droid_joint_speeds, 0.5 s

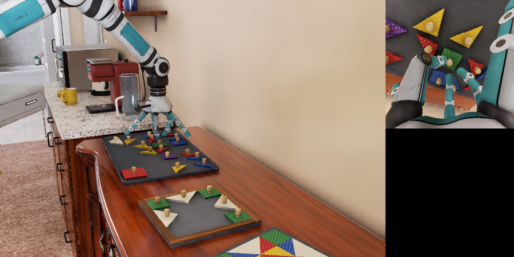R joints -53 55 79 0 46 -41, 437 503 50, 0 -1 -100, -7 100 -1, 31, tips 0 -23 146, 113 -37 129, 14 19 147, -14 19 146, -113 -37 129. Torso joints 883. Camera 875 -911 499, -21 94 -28, 98 21 -1

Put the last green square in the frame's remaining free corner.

[0.00, 0.08, -0.03, 0.00, -0.05, 0.00, 0.86, 0.000, 0.010, -0.001, -0.002, 0.001, 0.000, -0.006, -0.007, -0.001, 0.006, -0.006, -0.001, 0.000, 0.000, 0.000, 0.000]
